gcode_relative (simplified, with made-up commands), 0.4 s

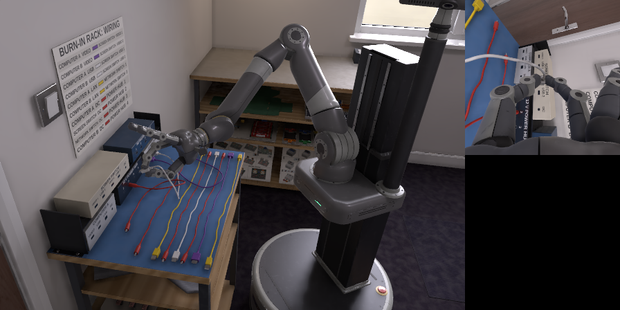R 670 -73 145, 92 35 -17, 25 -22 94, 2, tips 0 -14 175, 30 124 158, 0 12 178, -30 126 155. Base. Camera 811 856 756, -34 -78 -52, -92 38 3

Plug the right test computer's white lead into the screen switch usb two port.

G91 G1 X-2.4 Y-6.6 Z-3.1 A-13.9 B-8.8 C-2.6 S0.0
